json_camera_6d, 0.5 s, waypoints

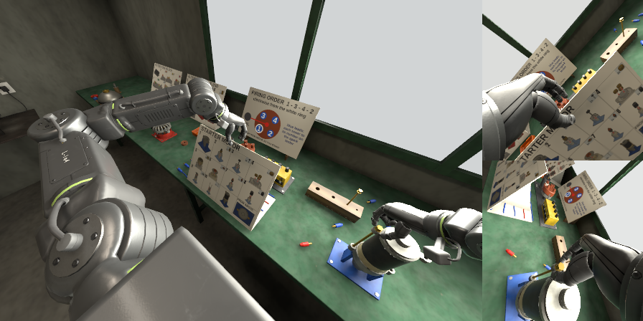R 360 177 416, 1 73 69, -16 -68 72, 10, tips 14 23 105, 12 56 106, 6 36 60, -8 34 54, -18 33 49. L -18 -73 568, 0 71 70, -76 46 -46, 33, tips 12 -16 105, 20 -62 105, 5 -63 106, -8 -34 55, -18 -33 50. Base. Camera 665, 0 -71 -70
{"right": {"position": [0.360, 0.177, 0.416], "rotation": [-0.987, 0.116, -0.108, -0.158, -0.679, 0.717], "gripper": 0.010, "thumb": [0.014, 0.023, 0.105], "index": [0.012, 0.056, 0.106], "middle": [0.006, 0.036, 0.060], "ring": [-0.008, 0.034, 0.054], "little": [-0.018, 0.033, 0.049]}, "left": {"position": [-0.018, -0.073, 0.568], "rotation": [0.647, 0.534, -0.545, -0.763, 0.455, -0.459], "gripper": 0.033, "thumb": [0.012, -0.016, 0.105], "index": [0.020, -0.062, 0.105], "middle": [0.005, -0.063, 0.106], "ring": [-0.008, -0.034, 0.055], "little": [-0.018, -0.033, 0.050]}, "base": [0.000, 0.000, 0.000]}

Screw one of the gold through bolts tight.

{"right": {"position": [0.362, 0.174, 0.416], "rotation": [-0.951, 0.217, -0.219, -0.308, -0.669, 0.677], "gripper": 0.009, "thumb": [0.011, 0.024, 0.105], "index": [0.012, 0.055, 0.105], "middle": [0.006, 0.036, 0.062], "ring": [-0.008, 0.035, 0.055], "little": [-0.018, 0.033, 0.049]}, "left": {"position": [-0.018, -0.073, 0.568], "rotation": [0.647, 0.534, -0.544, -0.763, 0.455, -0.460], "gripper": 0.034, "thumb": [0.012, -0.016, 0.105], "index": [0.020, -0.062, 0.105], "middle": [0.005, -0.063, 0.106], "ring": [-0.008, -0.034, 0.055], "little": [-0.018, -0.033, 0.050]}, "base": [0.000, 0.000, 0.000]}
